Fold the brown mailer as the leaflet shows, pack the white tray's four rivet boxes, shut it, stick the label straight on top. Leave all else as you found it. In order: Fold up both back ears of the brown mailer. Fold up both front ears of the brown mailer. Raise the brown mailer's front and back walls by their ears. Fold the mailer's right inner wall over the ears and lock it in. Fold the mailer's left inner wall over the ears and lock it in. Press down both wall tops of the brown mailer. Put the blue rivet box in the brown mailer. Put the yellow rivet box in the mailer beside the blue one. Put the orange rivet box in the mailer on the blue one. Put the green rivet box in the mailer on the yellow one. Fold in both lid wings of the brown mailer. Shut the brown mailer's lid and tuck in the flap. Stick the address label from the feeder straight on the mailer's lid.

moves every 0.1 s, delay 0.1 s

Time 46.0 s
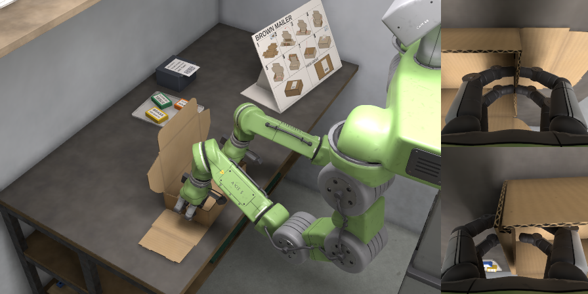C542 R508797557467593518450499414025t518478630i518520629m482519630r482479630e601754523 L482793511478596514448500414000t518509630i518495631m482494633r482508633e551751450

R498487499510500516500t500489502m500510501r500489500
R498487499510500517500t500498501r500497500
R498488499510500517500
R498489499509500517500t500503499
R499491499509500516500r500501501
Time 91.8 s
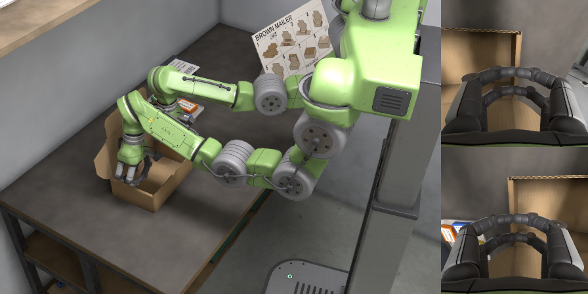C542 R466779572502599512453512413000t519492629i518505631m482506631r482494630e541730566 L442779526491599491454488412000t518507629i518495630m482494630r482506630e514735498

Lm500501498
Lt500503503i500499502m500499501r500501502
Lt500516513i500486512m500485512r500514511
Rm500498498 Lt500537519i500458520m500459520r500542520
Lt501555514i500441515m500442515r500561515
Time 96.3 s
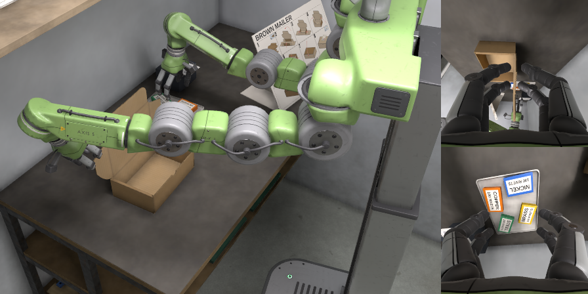C542 R464769631489599508441500419084t519450646i518550647m482550647r482451647e540726593 L415748517523588542412501547019t519519646i518484645m482484645r482516645e478694482

hold
hold
hold
L503499499
hold
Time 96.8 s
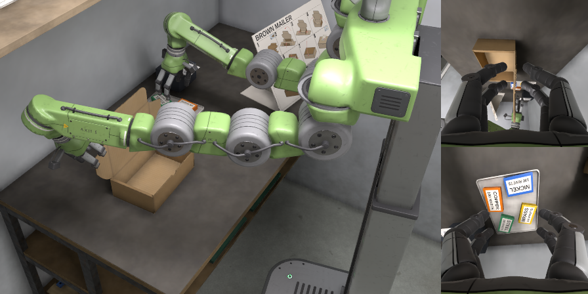C542 R464769631489599508441499419084t519450646i518550647m482550647r482451647e539726593 L416748519523588541412500548026t519521646i518479647m482479647r482521647e479695484

hold
R502499500
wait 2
R503502497500507500500t500503500m500499500
R505506495499515500500t500509500i500495500m500494500r500506500
R505508493498521499500t500513500i500489500m500489500r500511500
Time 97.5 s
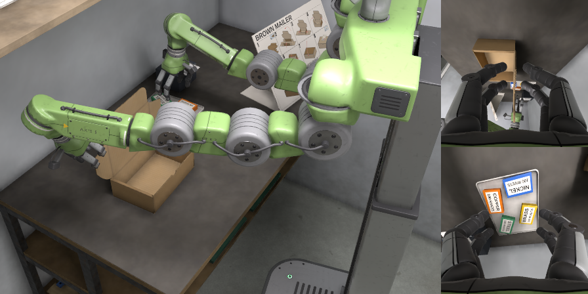C542 R465770630490599508433499426080t519453647i518549647m482548647r482452647e540727592 L416748519523588541412500548026t519521646i518479647m482479647r482521647e479695484

R505508493497525499500m500489500r500511500
R505508493497526500500t500499500i500496500m500495500r500505500
R505508494497527500500t500509498i500483497m500483497r500517497
R506508494497527499500t500502500i500497500m500497500r500502500
R505507494497527499500t500511499i500487498m500487498r500513498
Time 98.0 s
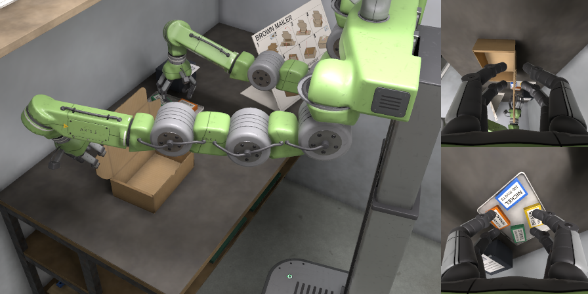C542 R467775627494600507408497462053t519464646i518534646m482533646r482467646e541726591 L416748519523588541412500548026t519521646i518479647m482479647r482521647e479695484

R505507494497527499500t500498501i500505501m500505501r500494501
R505506495497527500500
R505507495497527500500t500495501
R506508494497527499500m500504500
R505509495498526499500r500499500
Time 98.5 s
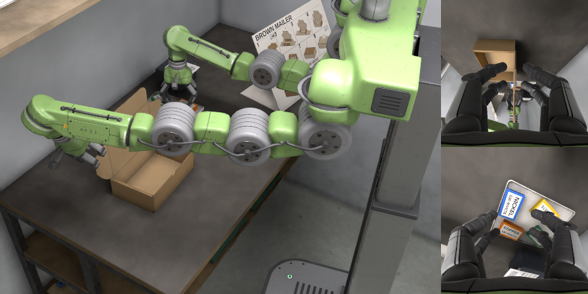C542 R470779623499600503401498517056t519464647i518536647m482536647r482464647e542724590 L416748519523588541412500548026t519521646i518479647m482479647r482521647e479695484

R504510496498523499500m500501500
R504510497498517500500
R503509498499512500500
R502505499499506500500
hold
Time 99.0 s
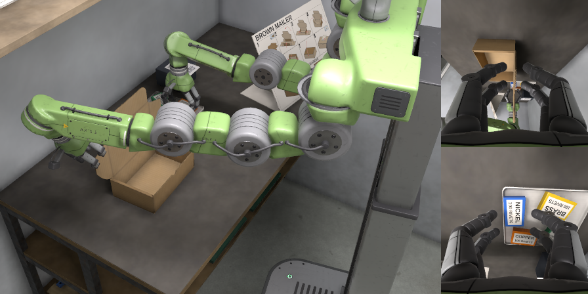C542 R471785622500600500410500544057t519463647i518537647m482537646r482463647e542724590 L416748519523588541412500548026t519521646i518479647m482479647r482521647e479695484

R501499500
hold
R501501500
R501508500
R501516500
R501521500
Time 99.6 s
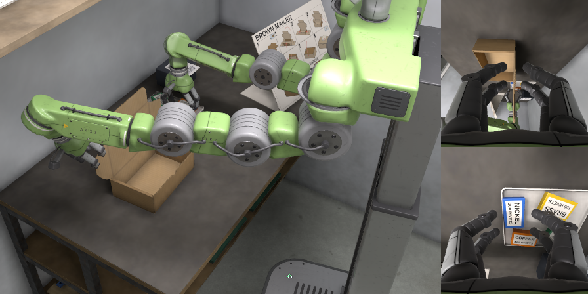C542 R471786622500600500410500544057t519463647i518537647m482537646r482463647e542725590 L416748519523588541412500548026t519521646i518479647m482479647r482521647e479695484

R501520500
R501517499
R501512499
R502506500
R502501500
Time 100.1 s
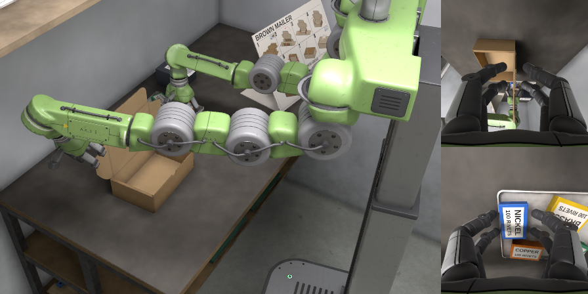C542 R470796622500600500410500544057t519463647i518537647m482537646r482463647e541729590 L416748519523588541412500548026t519521646i518479647m482479647r482521647e479695484

hold
hold
Rt500503500i500497500m500497500r500503500
Rt500505500i500495500m500495500r500505500
Rt500505500i500495500r500505500
Rt500506500i500495500m500495500r500501500
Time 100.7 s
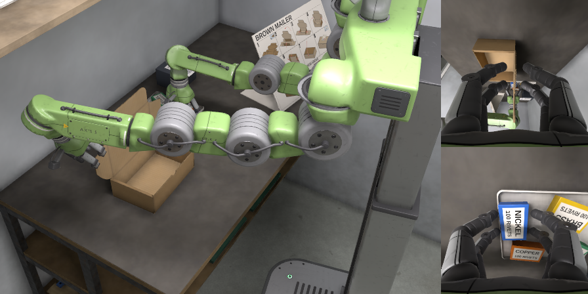C542 R471797622500600500410500544051t519467647i518534647m482534646r482466647e542729590 L416748519523588541412500548026t519521646i518479647m482479647r482521647e479695484

Rt500501500i500495500m500495500
Rt500502499i500497499m500498499r500503499
Rt500506498i500492498m500493498r500509498
Rt500508498r500510498
Rm500494499
Ri500493499
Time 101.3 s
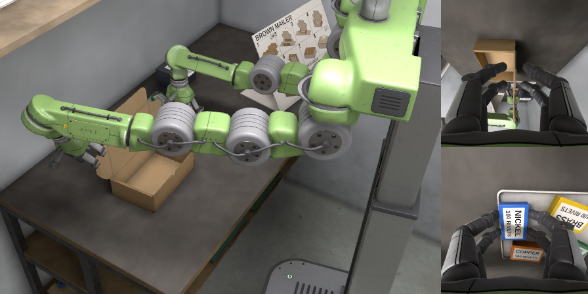C542 R471796622500600500410500544044t519470646i518530646m482529646r482469646e542729590 L416748519523588541412500548026t519521646i518479647m482479647r482521647e479695484

hold
Rm500494499r500506499
hold
R501498500
R501488500
R502476497
R506466485501497501500e507496491
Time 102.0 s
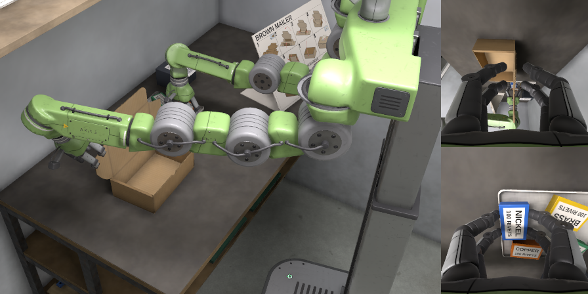C542 R471793622500600500410500544043t519470646i518530647m482529646r482469646e542728590 L415748519523588541412500548026t519521646i518479647m482479647r482521647e479695484

R511463470502493501500e514501483
R514467456503485503500
R514475448504477504500
R509483448504473505500
R502487451505471505500
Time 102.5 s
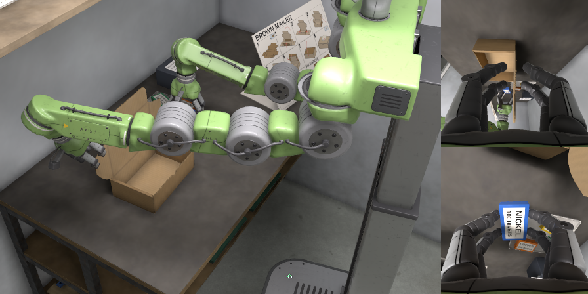C542 R476778602493600505402492519043t519470646i518530647m482529646r482469646e552730580 L416748519523588541412500548026t519521646i518479647m482479647r482521647e479695484

R497490454505471504500
R492492456505471503500
R487494458504472502500
R484496458504472501500
R482496459504472500500
